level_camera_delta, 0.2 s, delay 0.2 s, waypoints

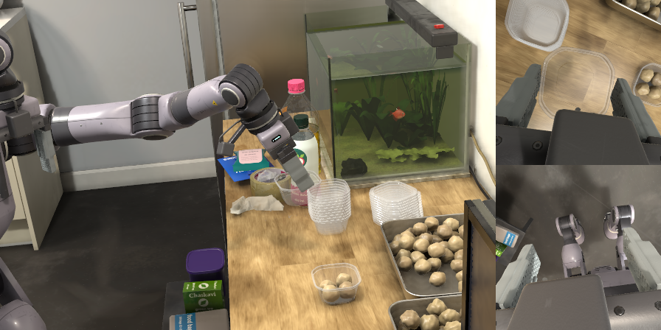R -412 463 1102, 0 100 0, -68 0 -74, 94. L 39 581 1276, 42 90 9, 24 -1 -97, 79. Camera 748, -4 40 92, 100 9 0

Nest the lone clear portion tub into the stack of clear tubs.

R500500500 L550500566501512499499
